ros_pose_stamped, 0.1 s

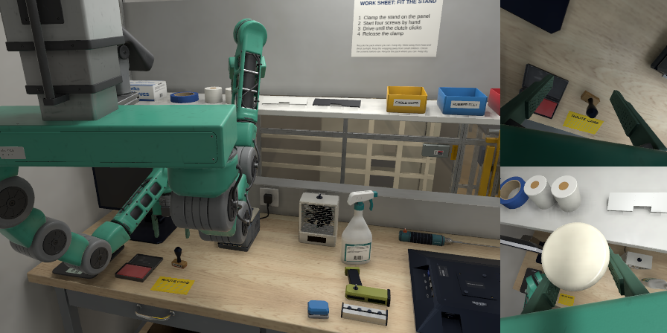R 601 -253 593, 61 16 -77, 25 -97 0, 65. L 513 19 93, 0 0 -100, 0 -100 0, 104. Base. Camera -754 -415 831, 93 10 -35, 10 -99 -3
right_pose: {position: {x: 0.6013, y: -0.2532, z: 0.5929}, orientation: {x: -0.934, y: -0.116, z: -0.334, w: 0.044}}
right_gripper: {position: 0.0646}
left_pose: {position: {x: 0.5130, y: 0.0192, z: 0.0928}, orientation: {x: 1.000, y: 0.000, z: 0.000, w: 0.000}}
left_gripper: {position: 0.1040}
base: {forward: 0.0000, left: 0.0000, turn_left: 0.000}

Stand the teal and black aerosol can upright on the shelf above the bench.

right_pose: {position: {x: 0.6181, y: -0.2462, z: 0.6416}, orientation: {x: -0.929, y: -0.142, z: -0.337, w: 0.054}}
right_gripper: {position: 0.0505}
left_pose: {position: {x: 0.5135, y: 0.0192, z: 0.0931}, orientation: {x: 1.000, y: 0.000, z: 0.000, w: 0.000}}
base: {forward: 0.0001, left: 0.0000, turn_left: 0.000}
